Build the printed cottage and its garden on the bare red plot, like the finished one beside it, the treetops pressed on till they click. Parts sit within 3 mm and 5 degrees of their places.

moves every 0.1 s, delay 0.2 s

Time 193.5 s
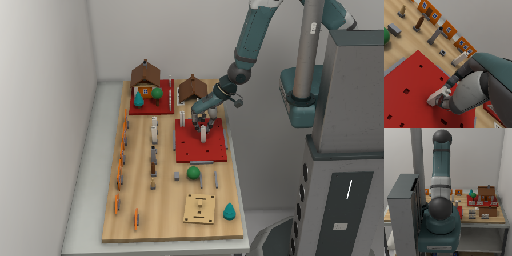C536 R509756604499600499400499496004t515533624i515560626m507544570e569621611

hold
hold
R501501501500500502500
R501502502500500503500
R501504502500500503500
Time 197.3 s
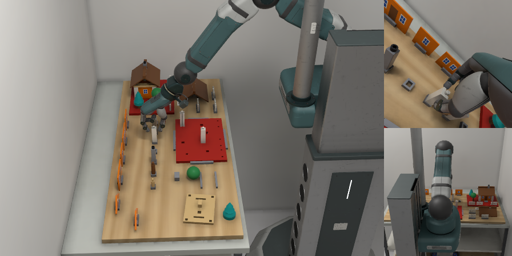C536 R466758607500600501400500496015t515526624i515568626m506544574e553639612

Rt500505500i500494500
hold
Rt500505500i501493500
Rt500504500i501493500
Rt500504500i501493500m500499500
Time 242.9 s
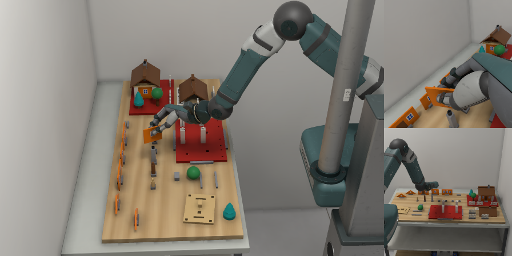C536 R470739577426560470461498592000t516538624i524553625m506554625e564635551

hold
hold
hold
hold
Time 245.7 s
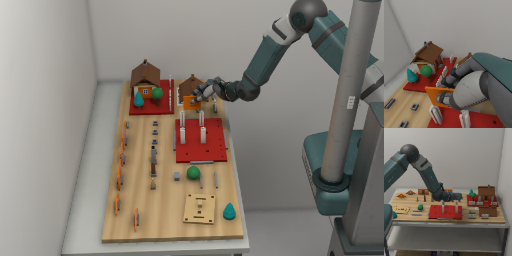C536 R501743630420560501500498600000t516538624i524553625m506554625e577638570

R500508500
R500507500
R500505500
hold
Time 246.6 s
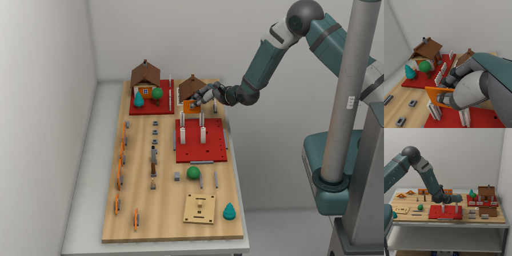C536 R501747630420560501500499600000t516538624i524553625m506554625e575641571

R500527500
R500523500
R501516500
R501508500
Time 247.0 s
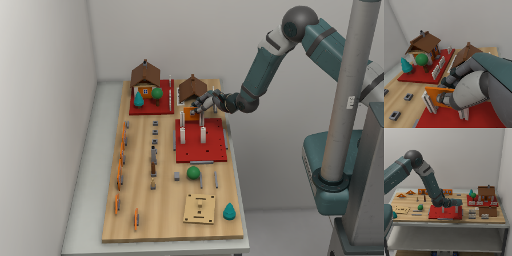C536 R501756630420560501500499600000t516538624i524553625m507554625e573648574

hold
hold
hold
hold
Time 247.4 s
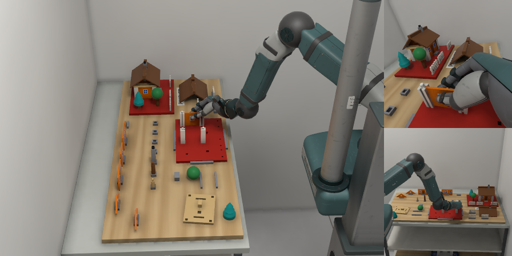C536 R501760629420560501500499600000t516538624i524553625m507554625e571651575

hold
R501500500
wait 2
Rt500506499i499498500m500499500
R500499500t500502500i500499500
Rt500499500i500501500m500501500
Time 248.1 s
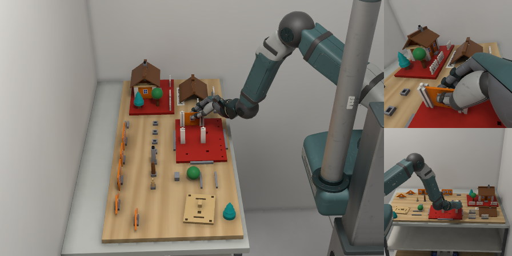C536 R501760630420560501500499600000t516538625i524553625m507554625e571651575

R500498500t500496499i500503499m500503499
Rt500495499i500505499m500505499
R500495500t500493500i500508500m500507500
R500479500t500496500i500506500m500505500
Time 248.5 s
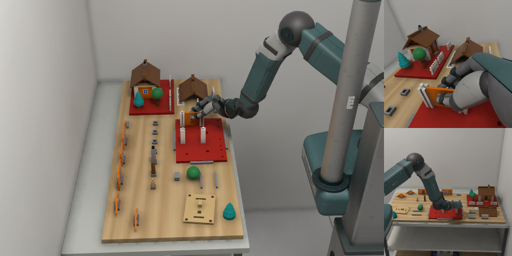C536 R501760629420560501500499600005t516536624i524555625m507556625e571651575

R498463499501499499500
R486463489506492492500
R472475479510483484500
R461488472514478479500
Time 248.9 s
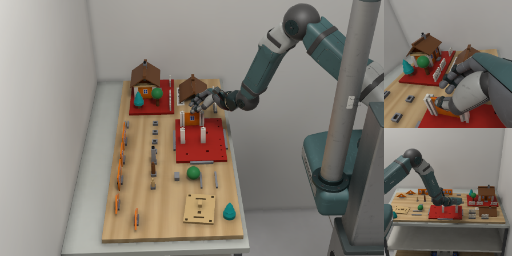C536 R500750629421561500499498600016t516531624i524562625m507562625e574645573

R458494469515476479500
R458497467515474479500
R457497467516474480500t499500500
R457498467516473481500
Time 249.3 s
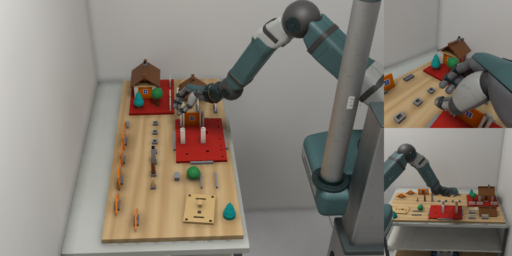C536 R486746618443582493466484593016t516531624i524562625m507562625e572639565

R458499466516473482500
R458499466516472482500
R458498466517472483500
R459499466517472484500
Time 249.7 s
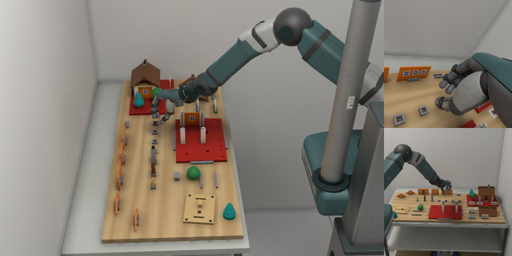C536 R470746605469595497430480568016t515531624i524562625m507562625e565642558

R460499465516471485500
R460499465516471486500
R461502466516471487500
R467516471514475489500
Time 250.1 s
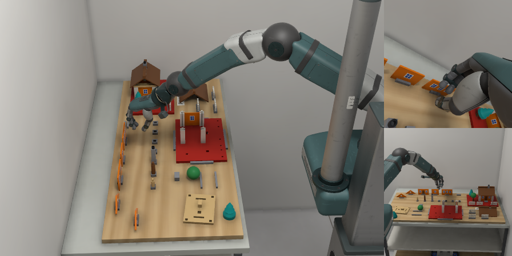C536 R454746592491599512405488530016t515531624i524562625m507562625e557649552

R474530477510481492500
R485537487506489496500
R494535494
R500521499
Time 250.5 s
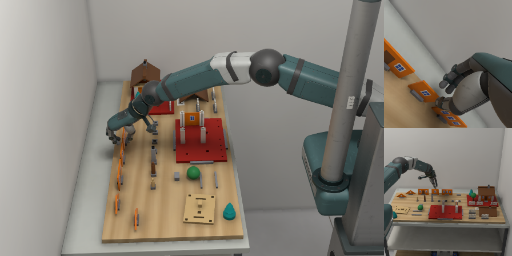C536 R442754582499596527400500497016t515531624i524562625m507562625e549665547

hold
R500500500
hold
Rt500504500i500496500m500496500
hold
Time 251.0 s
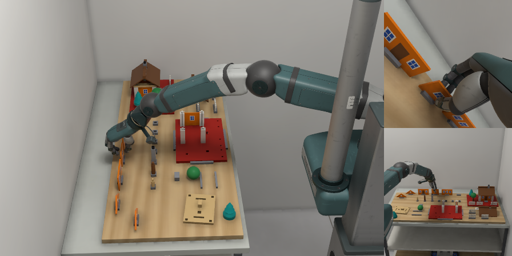C536 R442761582499596528400500496016t515531624i524562625m507562625e548673547

Rt500504500i500496500m500496500
Rt500504500i500496500m500495500
Rt500504500i500496500
Rt500504500i500495500m500495500
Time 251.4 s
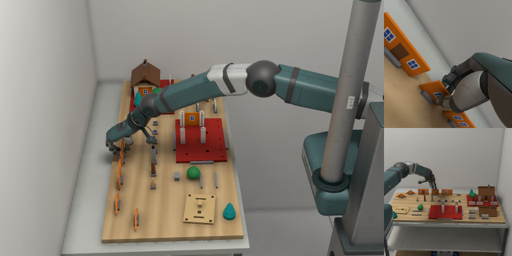C536 R442761582499596528400500496008t515535624i524558625m507558625e548673547

Rt500504500i500495500m500495500
Rt500501500i499499500m500499500
Rt501505498i499499499m499499499
Rt501506498
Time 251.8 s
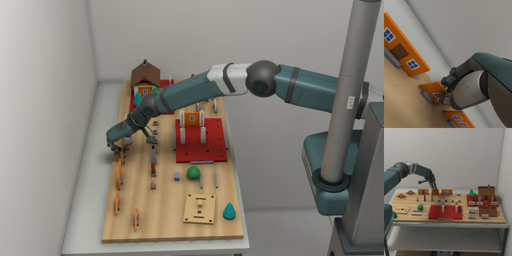C536 R441761582499596528400500496001t515537625i525554626m507553626e548673547

R500498500t501507498i499497499m500497499
R500488500
R504479502m500496498
R523478510500502500500t500506498
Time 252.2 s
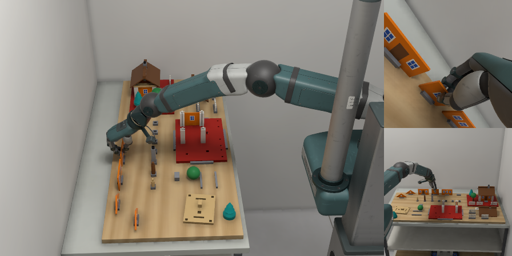C536 R441761582499596528400500496001t515539624i524555625m506554626e548673547

R542487519500505500500
R544505520500505500500
R533521515500504499500
R517520508
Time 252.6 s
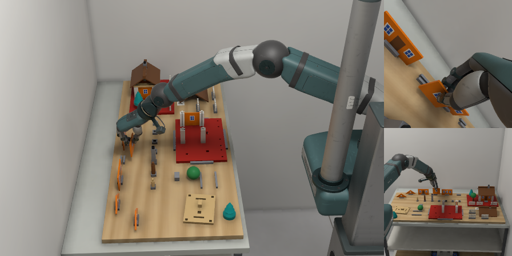C536 R450754585499596528400499499000t515539624i524554626m507554625e551659549

hold
R502500501
hold
hold
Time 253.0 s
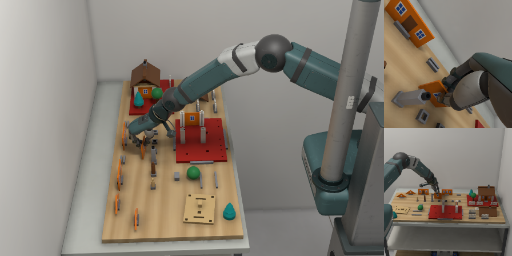C536 R459760589501596528400500502000t515539624i524554626m507553625e553656551

R499501500499502501500
R499502501497504503500
R499503501496507503500
R499504502494508502500
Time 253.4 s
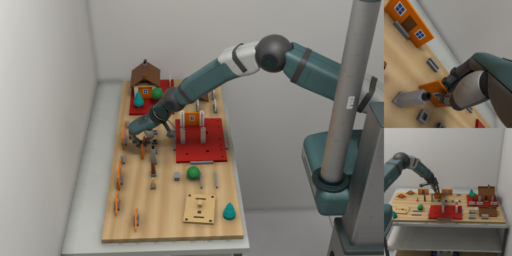C536 R458760589500596527400499504000t515539624i524554626m507553625e553657551

R497502502491511501500
R496500503489513501500
R496500503489515502500
R497501503489515503500
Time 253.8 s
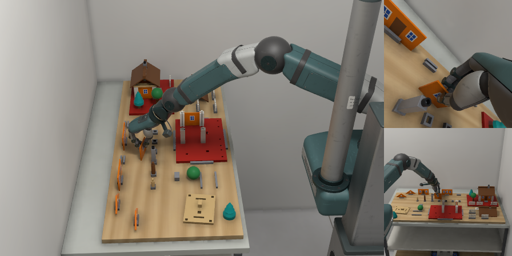C536 R458761590501598517402498517000t515539624i524554626m507553625e553658552

R497501503489515504500
R497500504489515504500
R497501504490515504500
R498501504490515505500
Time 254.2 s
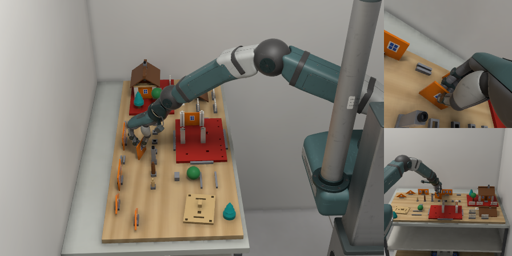C536 R456761590498600502408498538000t514539624i523554625m507554625e553661553

R498501504490516506500
R499501505490516507500
R499501505491515507500
R499501504491514508500
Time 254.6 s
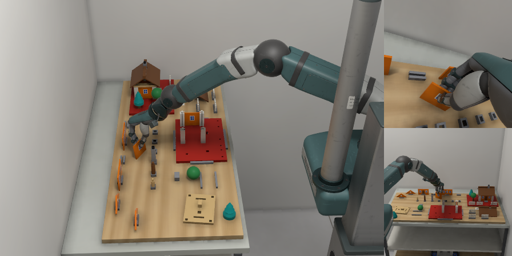C536 R455761591490599488418498557000t514539624i523553625m507554625e553662554

R500501503491514508500
R500501504491514509500
R500501504491514510500
R501502504491514511500
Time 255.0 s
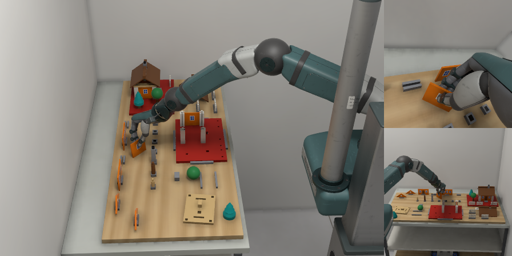C536 R454761593476595479432499573000t514539624i523554625m507554625e553661555

R501502504492513511500
R501502504492512512500
R502502503492512513500
R502502503492511513500
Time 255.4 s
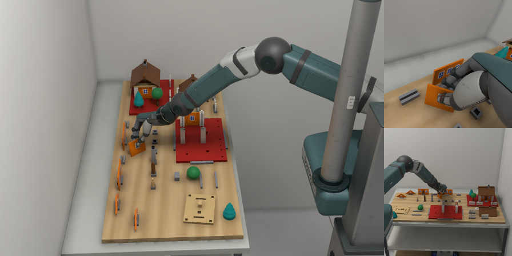C536 R453762594458587475447499585000t514539624i523554625m507554625e554661556

R502502503493510514500
R502503503493510515500
R502503502493509516500
R502503501494508515500
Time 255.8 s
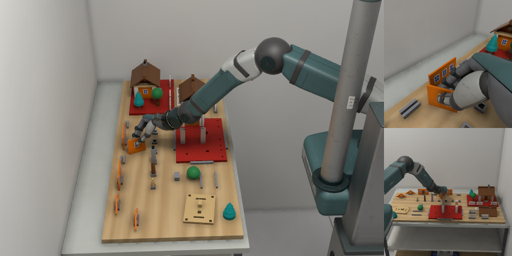C536 R453762595438574475461499592000t515539624i524554626m507554625e554661557

R501502501497505510500
hold
hold
R500500499500500500500
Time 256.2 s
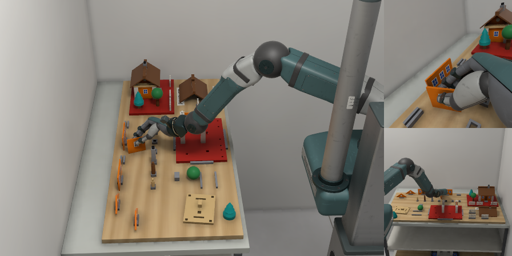C536 R453762596424561476470500595000t515539624i524554626m507553625e554664557

R500496499
R500475500
R502452503
R513443513501502500500
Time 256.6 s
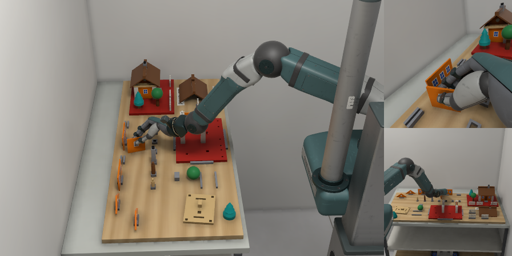C536 R453761596424561476470500595000t515539624i524554626m507554625e554664557

R526453524502504500500
R537472536503506499500
R544489542503508499500
R548498546503509499500
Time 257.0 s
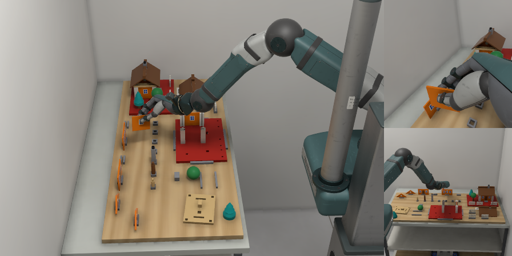C536 R460741603423561480474498596000t515539624i524554626m507554625e560648557

R549501547504509499500
R549500548504509499500
R549500548504509499500
R549500548503509499500
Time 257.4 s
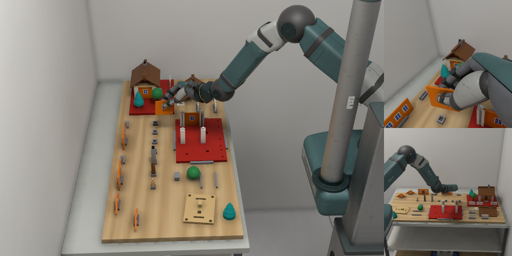C536 R479740621422563493485493599000t515539624i524554626m507554625e568642564

R547500545503509498500
R531500530502506499500
hold
R502500502
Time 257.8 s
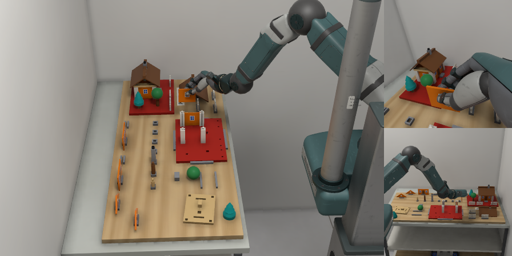C536 R498740640423564505497489599000t515539624i524554626m507554625e576640572

hold
hold
hold
B496500500
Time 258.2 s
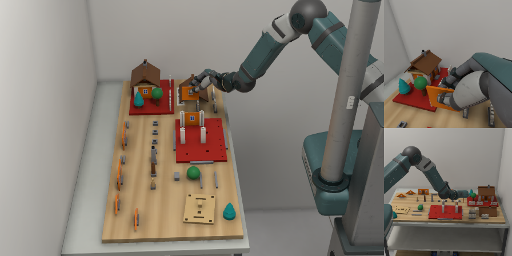C536 R499740641423564506498489599000t515539624i524554626m507554625e578640573

B485500501
B470500502
B455500503
B445500503
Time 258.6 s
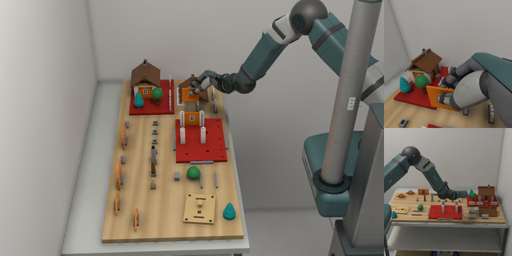C536 R499740638423564506498489599000t515539624i524554626m507554625e578640571

B440500503
R501500500 B441500504
B449500504
B461500503
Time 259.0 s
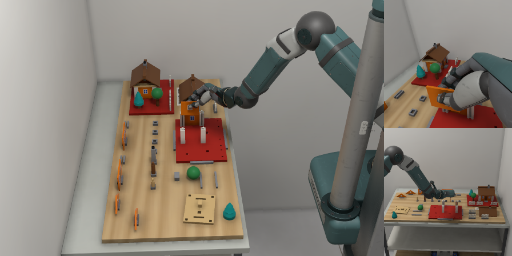C536 R499740614423564505497489599000t515539624i524554626m507554625e578640550

B476500501
hold
hold
Rt499505499
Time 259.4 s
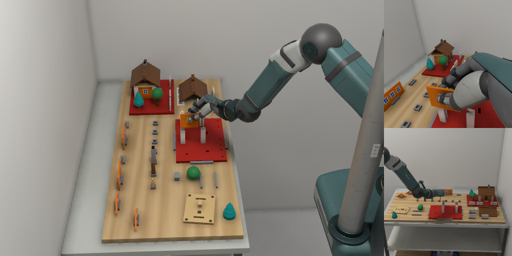C536 R499740599423564505497489599000t515539624i524554626m507554625e578640533

hold
hold
hold
hold
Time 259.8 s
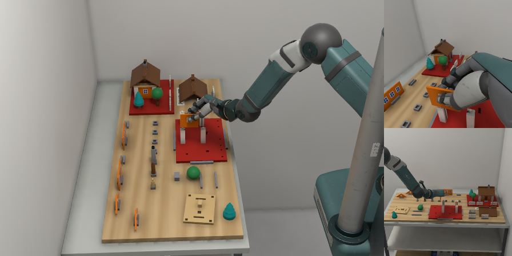C536 R499740599423564505497489599001t514538625i523554626m507554625e578640533

R506498491496500498500
R511496483493501497500
R509496485494501497500
hold
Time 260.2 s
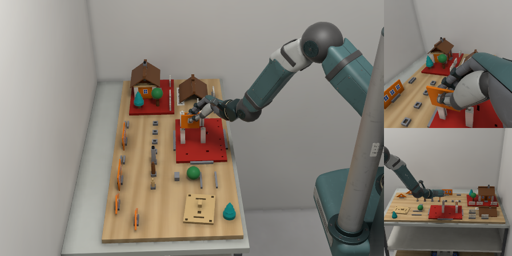C536 R500740597424565503497492600001t514538625i523554626m507554625e578639532

R500501499
R500501500500500500500
B501500500
B510500500
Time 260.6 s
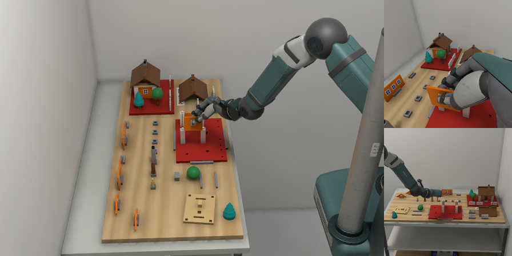C536 R502739595426567501497496600001t514538625i523554626m507554625e580636530

B523500500
Rt501506498i500497499m500498499 B535500500
R500501503 B534500500
B523500500
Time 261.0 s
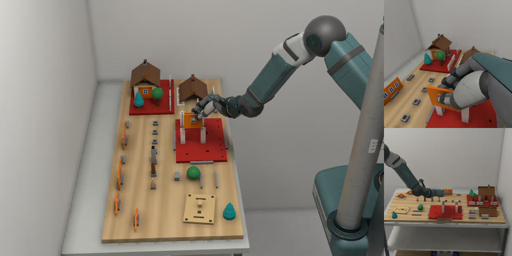C536 R502739600426567501497496600000t514538625i523554626m507554625e580636534

hold
hold
hold
hold
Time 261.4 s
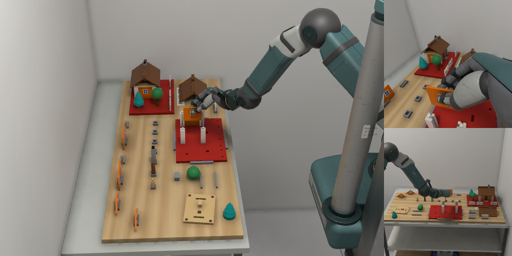C536 R501739608426567501497496600000t515539624i524554625m507554625e579636544

hold
hold
R500499501
R500498511499501500500
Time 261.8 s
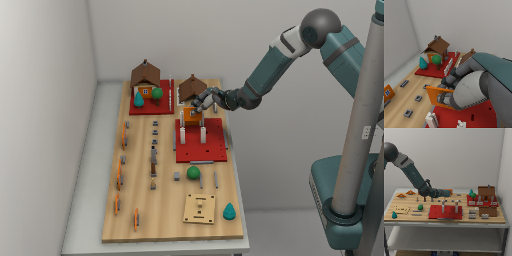C536 R501739608426567501497496600000t515539624i524554625m507554625e579636543

R500498519498503499500
R500498516
hold
hold
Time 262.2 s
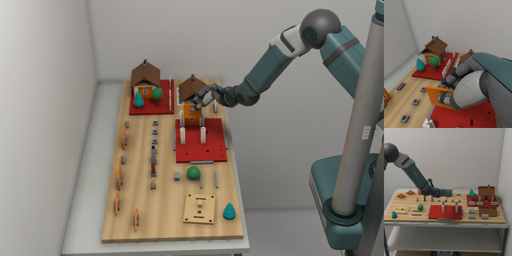C536 R501739613426567501500498600000t515539624i524554625m507554625e580637545

hold
B496500500
B485500500
B473500500
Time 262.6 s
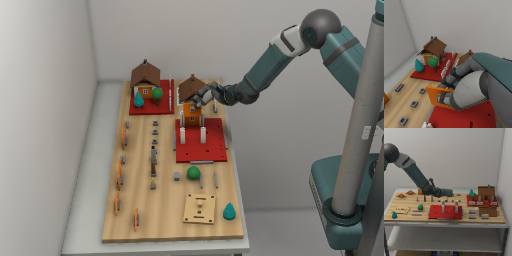C536 R501739613426567501500498600000t515539624i524554625m507554625e580637545

B469500500
B477500500
hold
hold
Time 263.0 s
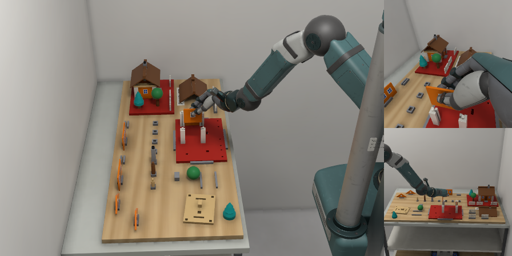C536 R501738603426567502500498600000t515539624i524554625m507554625e580637536

hold
hold
hold
hold
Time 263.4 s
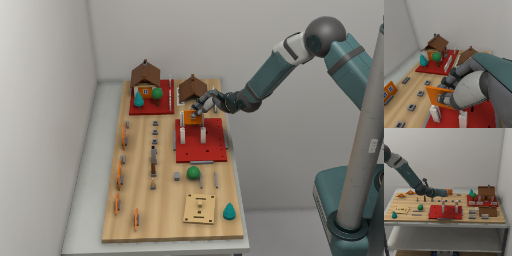C536 R502739603426567501500498600000t515539624i524554625m507554625e580637534

hold
R500508504
R499515508500500499500
R499513507
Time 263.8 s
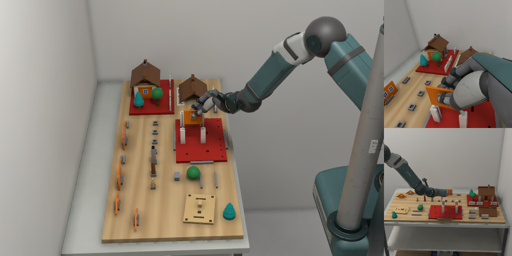C536 R502739603426567501500498600000t515539624i524554625m507554625e580637534

R499504503500500500500
R501500500
hold
hold
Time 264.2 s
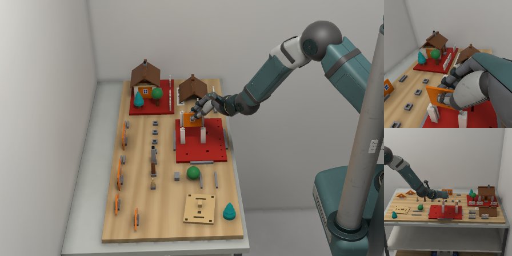C536 R501743605427568502500498600000t515539624i524554625m507554625e579640536

hold
hold
R500502500
R500505500500500501500
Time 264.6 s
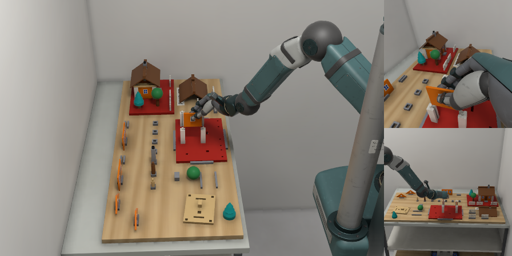C536 R501743605427568502500498600000t515539624i524554625m507554625e579640536

R500507500
R500507500
R501507500
Rt502506498m499496499
